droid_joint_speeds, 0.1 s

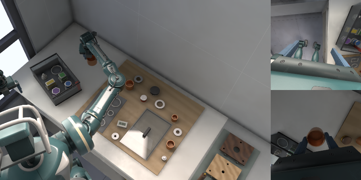R joints 87 68 -81 69 82 -90 40, 507 -541 926, 11 -9 -99, -63 -77 0, 58. L joints 108 4 -90 74 -73 96 -109, 463 -42 1028, 0 0 -100, 0 -100 0, 110. Torso joints 329. Base. Camera -497 -93 2386, 40 -31 -86, -58 -81 3

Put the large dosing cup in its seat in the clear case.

[0.07, -0.51, 0.07, -0.08, -0.10, -0.19, 0.43, 0.49, 0.00, 0.00, 0.00, 0.00, 0.00, 0.00, 0.00, 0.00, 0.000, 0.000, 0.000, 0.00]
